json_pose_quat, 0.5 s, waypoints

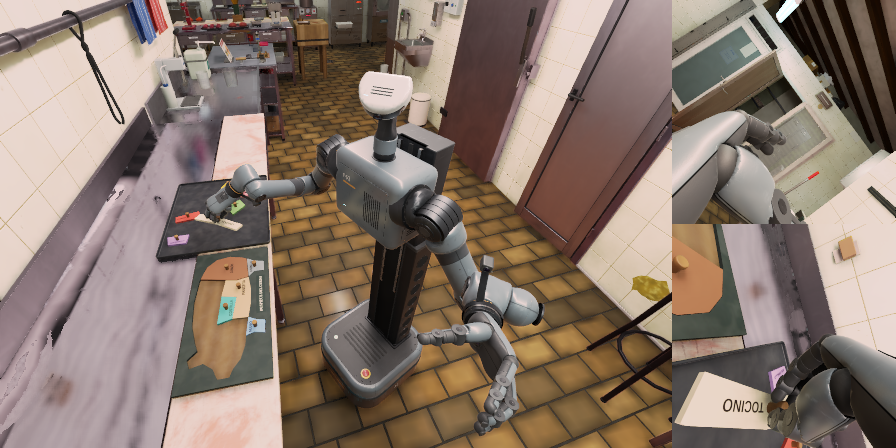R 453 -444 111, 8 -48 -87, 100 6 6, 6, tips 17 35 124, 24 57 124, 6 58 125, -14 43 57. L 396 504 436, 97 -18 17, -16 -98 -12, 96, tips 17 13 122, 29 -106 123, 6 -107 125, -18 -107 121. Base. Camera 638 558 874, -45 -60 -66, -80 60 -1
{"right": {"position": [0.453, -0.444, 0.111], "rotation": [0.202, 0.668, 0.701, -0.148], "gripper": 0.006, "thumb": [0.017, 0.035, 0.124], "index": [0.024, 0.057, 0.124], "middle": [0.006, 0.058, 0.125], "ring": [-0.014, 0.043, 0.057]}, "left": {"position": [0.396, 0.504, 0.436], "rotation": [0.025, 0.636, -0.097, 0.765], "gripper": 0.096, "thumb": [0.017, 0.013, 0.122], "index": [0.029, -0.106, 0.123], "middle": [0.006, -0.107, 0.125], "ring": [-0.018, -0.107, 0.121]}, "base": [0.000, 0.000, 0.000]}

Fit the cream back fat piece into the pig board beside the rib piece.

{"right": {"position": [0.527, -0.362, 0.110], "rotation": [0.236, 0.436, 0.865, -0.081], "gripper": 0.000, "thumb": [0.017, 0.046, 0.120], "index": [0.024, 0.053, 0.122], "middle": [0.006, 0.051, 0.122], "ring": [-0.013, 0.043, 0.056]}}
